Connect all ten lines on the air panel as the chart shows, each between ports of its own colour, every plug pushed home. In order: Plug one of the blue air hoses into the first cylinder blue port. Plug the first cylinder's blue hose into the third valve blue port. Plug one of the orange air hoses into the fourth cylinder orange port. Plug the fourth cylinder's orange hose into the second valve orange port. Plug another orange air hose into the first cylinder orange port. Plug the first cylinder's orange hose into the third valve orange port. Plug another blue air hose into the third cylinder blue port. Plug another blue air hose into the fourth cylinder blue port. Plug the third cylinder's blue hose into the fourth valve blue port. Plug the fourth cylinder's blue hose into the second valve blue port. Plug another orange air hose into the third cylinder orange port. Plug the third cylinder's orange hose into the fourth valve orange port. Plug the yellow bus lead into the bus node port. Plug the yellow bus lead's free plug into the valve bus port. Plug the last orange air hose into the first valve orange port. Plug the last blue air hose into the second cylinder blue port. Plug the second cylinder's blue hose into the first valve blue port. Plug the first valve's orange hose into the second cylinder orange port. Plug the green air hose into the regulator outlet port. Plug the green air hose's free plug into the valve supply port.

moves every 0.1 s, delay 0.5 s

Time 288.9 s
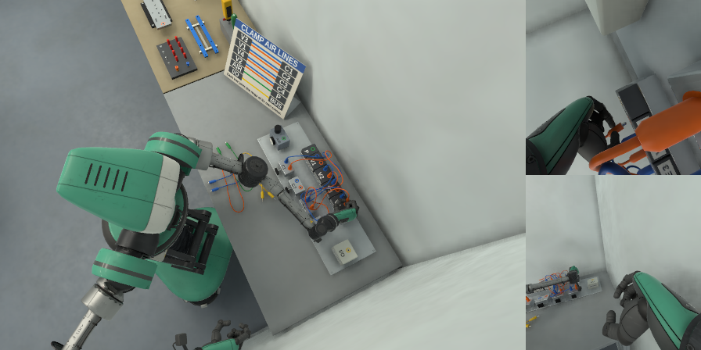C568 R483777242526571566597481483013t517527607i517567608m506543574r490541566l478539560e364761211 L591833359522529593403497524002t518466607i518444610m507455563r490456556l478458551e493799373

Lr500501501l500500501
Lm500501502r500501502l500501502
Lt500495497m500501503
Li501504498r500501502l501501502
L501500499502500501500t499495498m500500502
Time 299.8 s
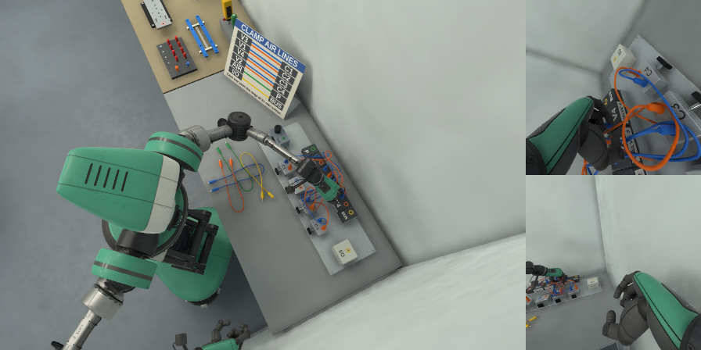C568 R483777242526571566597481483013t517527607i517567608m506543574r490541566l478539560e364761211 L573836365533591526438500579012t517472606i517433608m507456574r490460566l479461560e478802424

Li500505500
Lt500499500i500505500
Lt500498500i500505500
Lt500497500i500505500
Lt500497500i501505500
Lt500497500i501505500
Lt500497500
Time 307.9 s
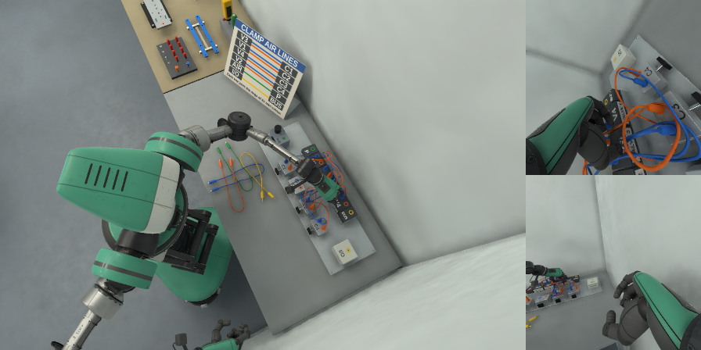C568 R483777242526571566597481483013t517527607i517567608m506543574r490541566l478539560e364761211 L573836365533591526438500579005t517467606i518438608m507457574r490460566l478461560e478802424

Lt500497500i500505499
Lt500496500i501505499
Lt500498500i501503499
Lt500495497i501506496r500500499l501500499
Lt501491494i502510493m500500497r500500497l501500497
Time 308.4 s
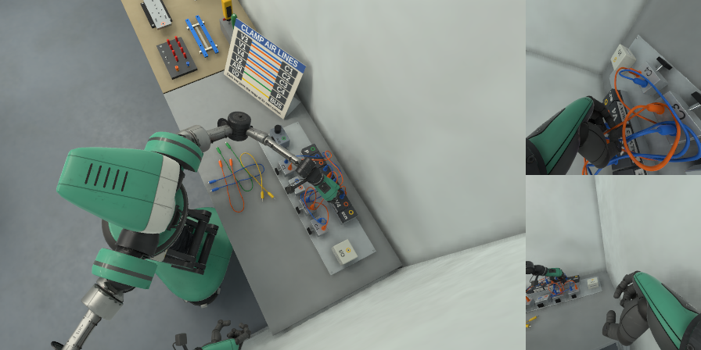C568 R483777242526571566597481483013t517527607i517567608m506543574r490541566l478539560e364761211 L573836365533591526438500579000t517463606i519446608m507457574r490460566l478461560e478802424

Lt502487492i503512491
Lm500500497r500500497l501500497
Lt501488494m500500497r500500497l501500498
Li502511493m500500497l501500498
Lm500500497r500500497l500500498
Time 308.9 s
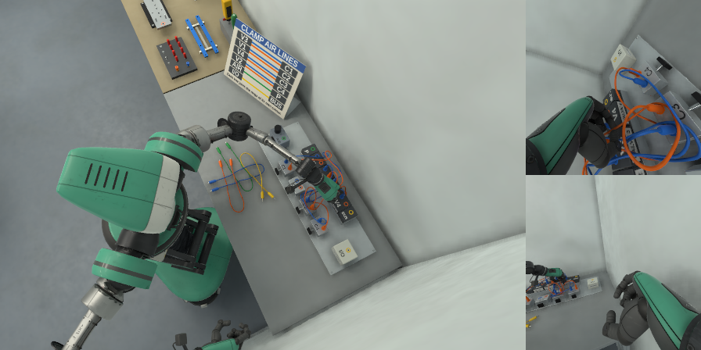C568 R483777242526571566597481483013t517527607i517567608m506543574r490541566l478539560e364761211 L573836365533591526438500579000t518463607i519447609m507457574r490460566l478461559e478802424

Lm500500497l500500498
L500498500m500500497r500499497l500500498
L500496500m500500497l500499498
L501492500
L502487500m500499498r499499499l500499499
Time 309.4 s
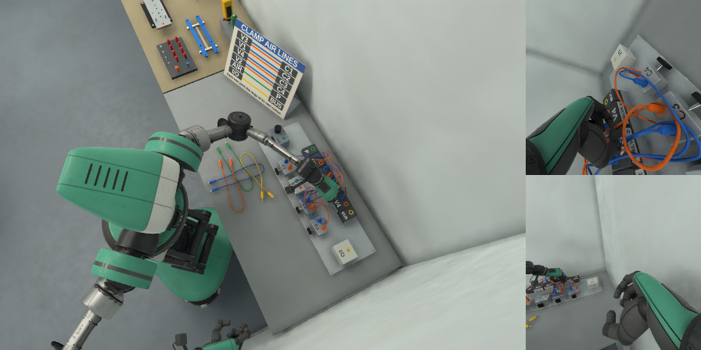C568 R483777242526571566597481483013t517527607i517567608m506543574r490541566l478539560e364761211 L573836365533591526438500579000t518462606i519448608m507457568r490460561l479461555e478802424

L503482500r499499499l500499499
L503478499m500499499
L504475499r500499499l500499499
L504475499
L504475500r500499499
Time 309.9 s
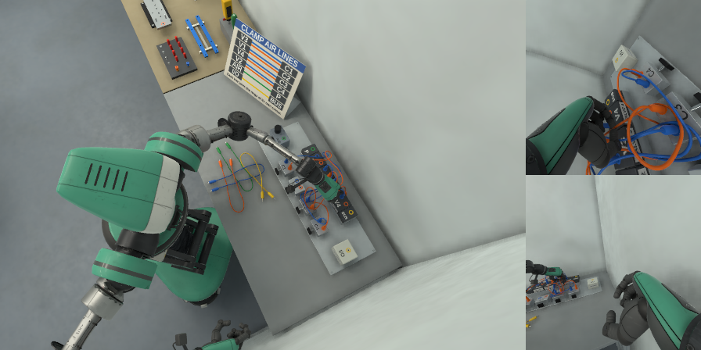C568 R483777242526571566597481483013t517527607i517567608m506543574r490541566l478539560e364761211 L573834365534590526438500579000t518462606i520448608m507457564r490459557l479460552e478802424

L505475500
L505475500
L505476500
L506476499
L506476500
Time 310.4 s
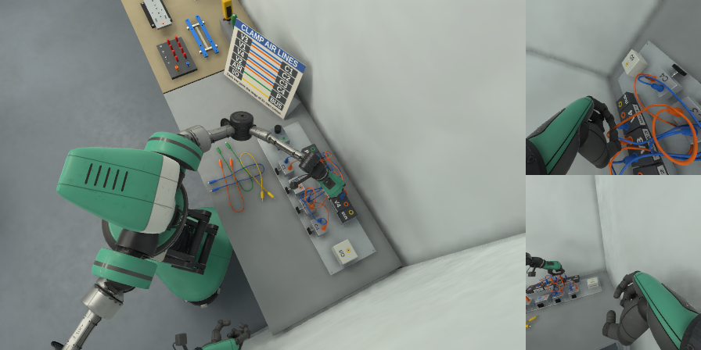C568 R483777242526571566597481483013t517527607i517567608m506543574r490541566l478539560e364761211 L575822364533591526438500579000t518462606i520448608m507455563r490458556l478458551e481799422

L506475500
L506475500
L505475499
L505475498
L504476496
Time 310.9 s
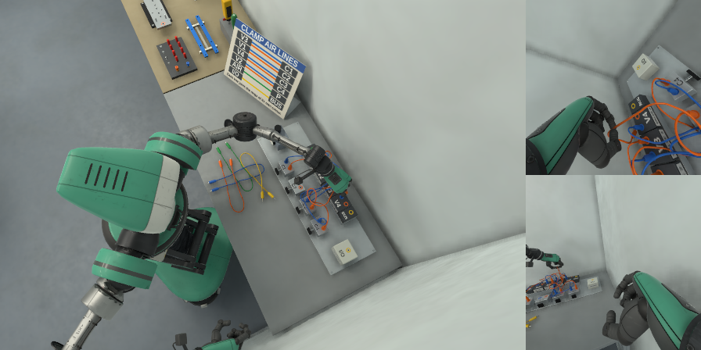C568 R483777242526571566597481483013t517527607i517567608m506543574r490541566l478539560e364761211 L578809364533591526438500579000t518462606i520448608m507455563r490457556l478458551e485794419

L502476495
L501478495
L500480495
L500485496
L500490496
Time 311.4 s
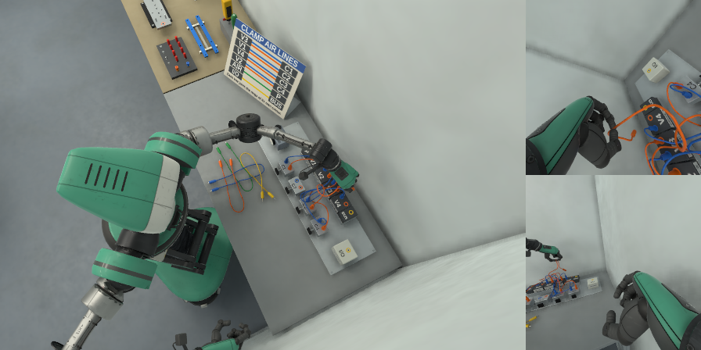C568 R483777242526571566597481483013t517527607i517567608m506543574r490541566l478539560e364761211 L581797364533591526438500579000t518462606i520448608m507455563r490457556l478458551e490789415

L500494498e501494500
hold
hold
hold
hold
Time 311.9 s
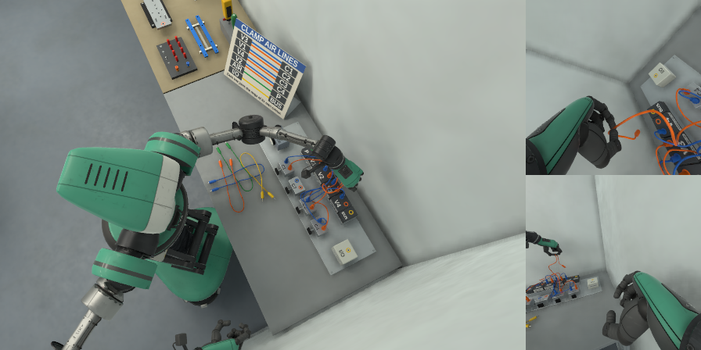C568 R483777242526571566597481483013t517527607i517567608m506543574r490541566l478539560e364761211 L581787361533591526438500579000t518462606i520448608m507455563r490457556l478458551e493784410

hold
hold
hold
hold
hold
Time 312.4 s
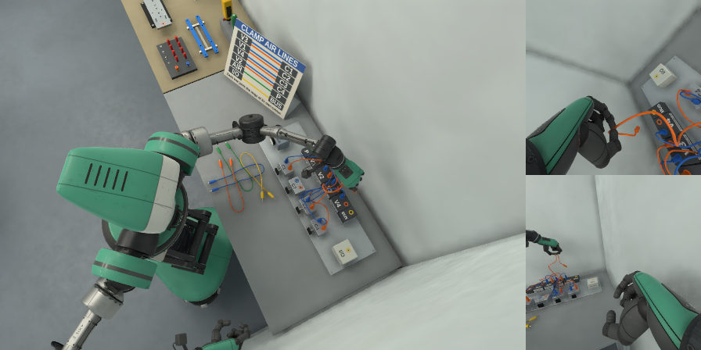C568 R483777242526571566597481483013t517527607i517567608m506543574r490541566l478539560e364761211 L581786361533591526438500579000t518462606i520448608m507455563r490457556l478458551e493783410

hold
hold
L498499495
L495499489499501501500
L491499479498502502500
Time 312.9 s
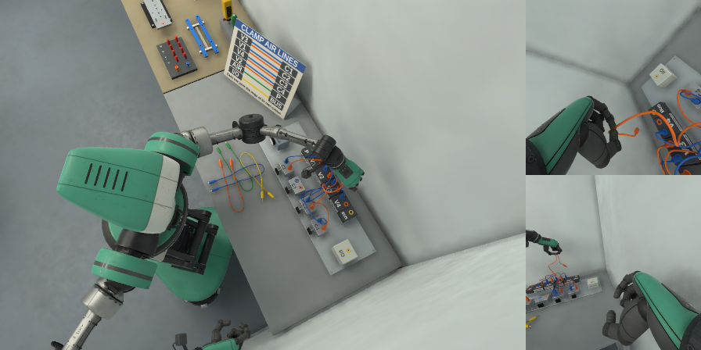C568 R483777242526571566597481483013t517527607i517567608m506543574r490541566l478539560e364761211 L581786361533591526438500579000t518462606i520448608m507455563r490457556l478458551e493783410

L488499470498502503500
L484499460498503504500
L482499455497503505500
L480501453496503505500
L480503454496503505500
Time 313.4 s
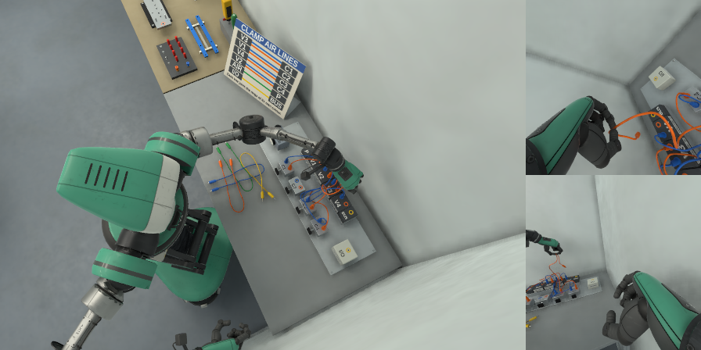C568 R483777242526571566597481483013t517527607i517567608m506543574r490541566l478539560e364761211 L580786358533591525439500579000t518462606i520448608m507455563r490457556l478458551e493783410

L479507456497504505500
L478510457497504506500
L477514457496503506500
L477515457496503505500
L477516458497504505500
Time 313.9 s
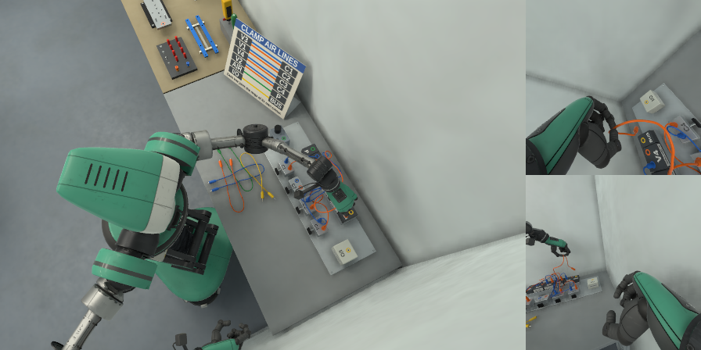C568 R483777242526571566597481483013t517527607i517567608m506543574r490541566l478539560e364761211 L571786336527595518443500582000t518462606i520448608m507455563r490457556l478458551e496783400

L477516458497504505500e500506480
L477517460497503505500e499506481
L478519462497503505500
L480522467497503505500
L482526472497503505500
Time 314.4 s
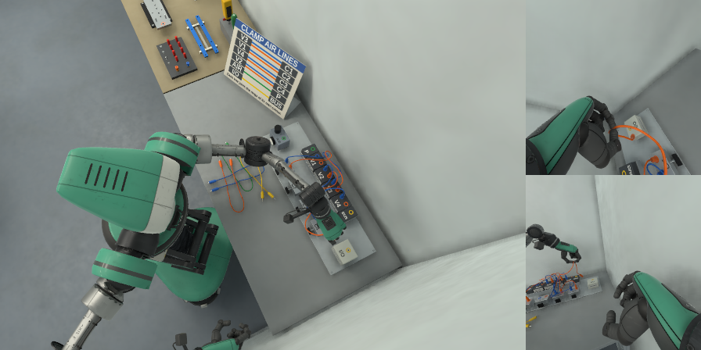C568 R483777242526571566597481483013t517527607i517567608m506543574r490541566l478539560e364761211 L559793313518598511448500586000t518462606i520448608m507455563r490457556l478458551e498787389

L485528477496503505500
L486531481497503505500
L486533483497503505500
L486533484497503505500
L486532486497503505500
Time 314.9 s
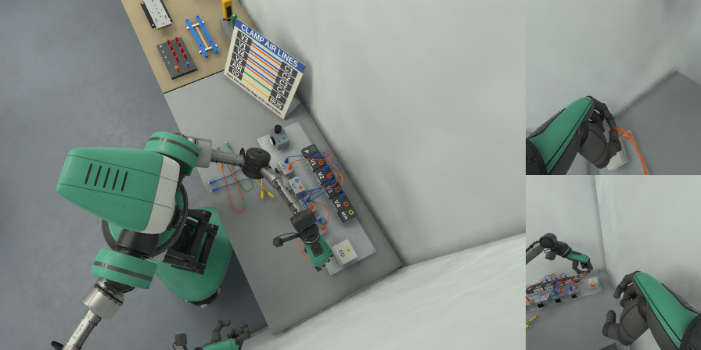C568 R483777242526571566597481483013t517527607i517567608m506543574r490541566l478539560e364761211 L548804293510599506453499589000t518462606i520448608m507455563r490457556l478458551e497791378

L488531489498503504500
L490531496498503504500
L492530503498502503500
L494528510499501502500
L496527514499501502500
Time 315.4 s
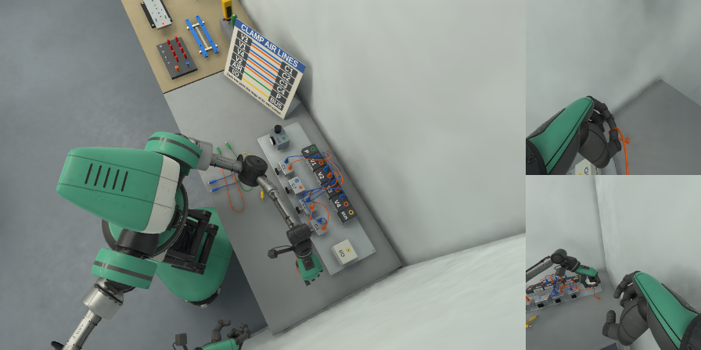C568 R483777242526571566597481483013t517527607i517567608m506543574r490541566l478539560e364761211 L540821283501600500459500591000t518462606i520448608m507455563r490457556l478458551e493800374

L496526516499501502500
L496526517499501502500
L497523518500501502500
L498521520e495507519
L498517520
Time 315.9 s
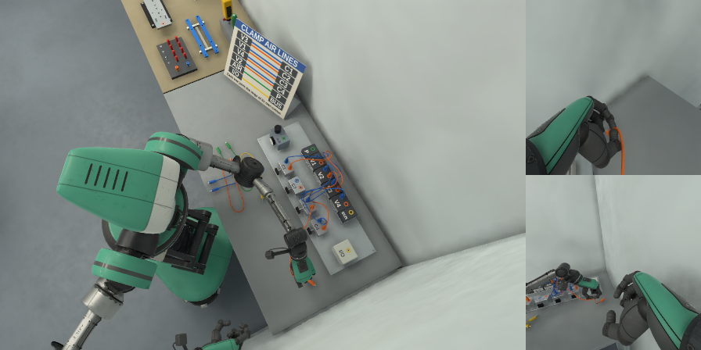C568 R483777242526571566597481483013t517527607i517567608m506543574r490541566l478539560e364761211 L536836283495600498462500593000t518462606i520448608m507455563r490457556l478458551e489808376

L498515521
L498513521
L499512521
L499511520500500501500
L499509517
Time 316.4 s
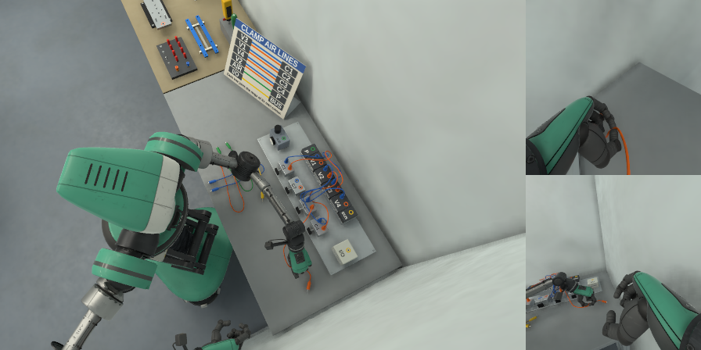C568 R483777242526571566597481483013t517527607i517567608m506543574r490541566l478539560e364761211 L534849293492600497463500593000t518462606i520448608m507455563r490457556l478458551e486814385

L500507512
L500504507
hold
hold
L500500500
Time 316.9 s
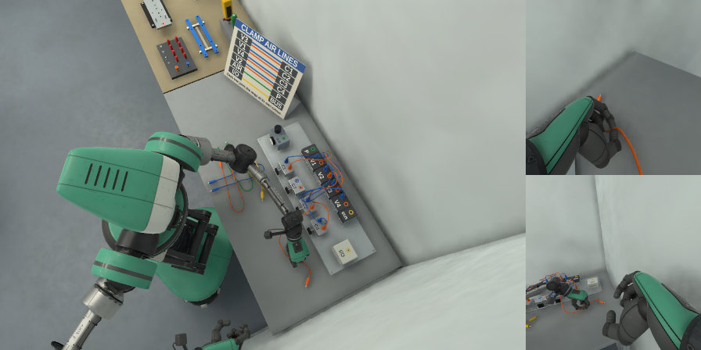C568 R483777242526571566597481483013t517527607i517567608m506543574r490541566l478539560e364761211 L533855303492600497464500593000t518462606i520448608m507455563r490457556l478458551e482817395

hold
Lt501489494
Lt500494496i500505496m500500502r500501502l500501501
Lt500503499i499494499m500501507r500502506l501502505
Lt499510501i498486500r500503507l501503506
Lt499512502i498486500m499500505r500501507l501501506
Lm499500506
